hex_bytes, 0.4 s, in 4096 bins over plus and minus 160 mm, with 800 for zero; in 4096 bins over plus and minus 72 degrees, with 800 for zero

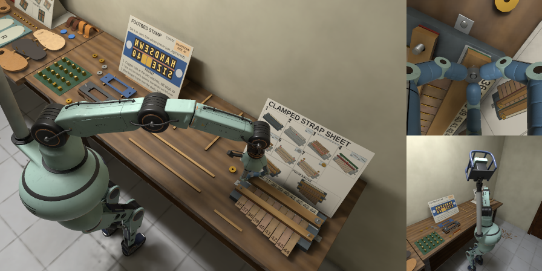R 190 1070 637, 1 100 0, 69 -1 73, 18, tips 0 -18 132, 15 7 132, -15 8 132. Base. Camera 1954, 0 79 61, 100 0 0

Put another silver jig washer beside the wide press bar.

8027FF8A4800800800FA4800800800800800800800800800800800800
